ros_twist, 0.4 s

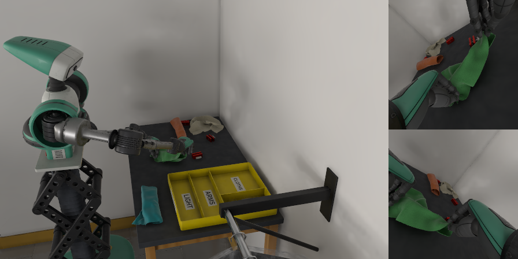R 552 42 84, 19 35 -92, 45 80 40, 0, tips 15 42 125, 22 54 126, 4 52 126, -13 47 122, -27 49 109. L 409 136 27, 4 4 -100, -81 -58 -6, 0, tips 15 -41 126, 21 -49 125, 4 -50 127, -12 -47 122, -27 -49 109. Base. Camera 319 -1562 1069, 16 87 -47, 98 -19 -3

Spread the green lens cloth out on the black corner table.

right_twist: {linear: {x: 0.000, y: 0.000, z: 0.000}, angular: {x: 0.00, y: 0.00, z: 0.00}}
right_gripper: {position: 0.000}
right_thumb: {thumb_x: 0.000, thumb_y: 0.000, thumb_z: 0.000}
right_index: {index_x: 0.000, index_y: 0.000, index_z: 0.000}
right_middle: {middle_x: 0.000, middle_y: 0.000, middle_z: 0.000}
right_ring: {ring_x: 0.000, ring_y: 0.000, ring_z: 0.000}
right_little: {little_x: 0.000, little_y: 0.000, little_z: 0.000}
left_twist: {linear: {x: -0.004, y: 0.007, z: 0.049}, angular: {x: 0.05, y: -0.07, z: -0.22}}
left_gripper: {position: 0.000}
left_thumb: {thumb_x: 0.000, thumb_y: 0.000, thumb_z: 0.000}
left_index: {index_x: 0.000, index_y: 0.000, index_z: 0.000}
left_middle: {middle_x: 0.000, middle_y: 0.000, middle_z: 0.000}
left_ring: {ring_x: 0.000, ring_y: 0.000, ring_z: 0.000}
left_little: {little_x: 0.000, little_y: 0.000, little_z: 0.000}
cmd_vel: {linear: {x: 0.000, y: 0.000}, angular: {z: 0.000}}
